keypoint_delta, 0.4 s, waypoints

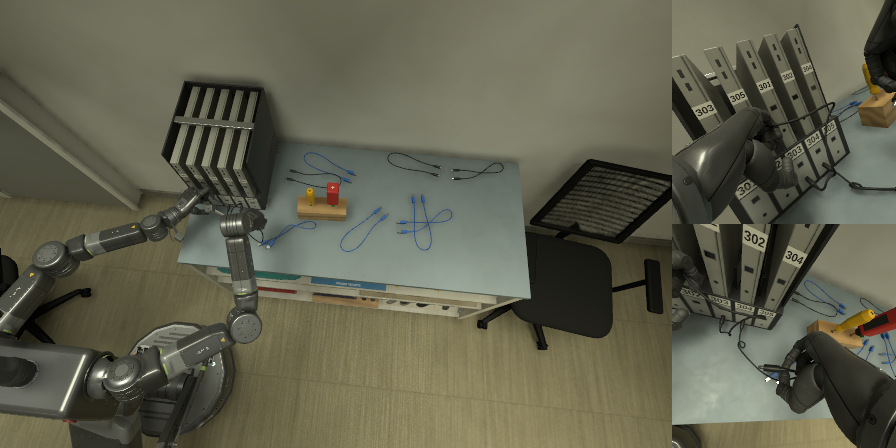R -301 1199 436, -23 96 -17, 44 25 86, 0, tips 16 40 106, 19 55 108, 7 45 62, -10 43 56, -22 42 51. L -448 1220 554, 55 75 37, -36 61 -70, 18, tips 17 -23 106, 17 -70 107, 6 -43 74, -10 -39 65, -21 -39 59. Base. Camera 1354, 1 93 36, 100 -1 0

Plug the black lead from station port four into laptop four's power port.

R502501501499500500499500500t502505498i501495497r500500500l500500500 L510503502502499495499510484t500495500i500507500m500500501r500499501l500499501 B500500500
